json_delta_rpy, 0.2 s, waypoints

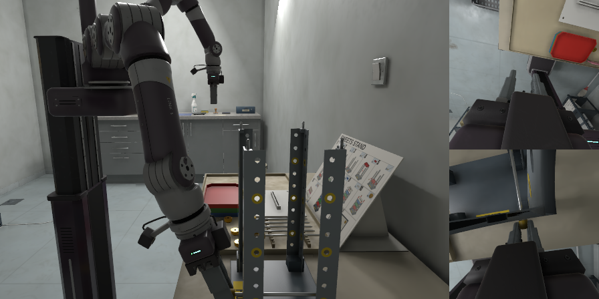R 379 -591 106, 37 -1 -93, 1 -100 1, 16. L 330 329 387, 0 0 -100, 1 -100 0, 34. Base. Camera 386 -1042 444, -1 98 -20, 100 0 -1

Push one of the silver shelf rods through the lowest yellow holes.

{"right": {"position": {"x": 16.8, "y": 0.6, "z": 0.0}, "rotation": {"roll": 0.4, "pitch": -0.4, "yaw": -0.1}, "grip": 0.00}, "left": {"position": {"x": 0.2, "y": 0.1, "z": -0.1}, "rotation": {"roll": -0.1, "pitch": 0.0, "yaw": 0.0}}, "base": {"forward": -0.1, "left": 0.9, "turn_left": 0.0}}
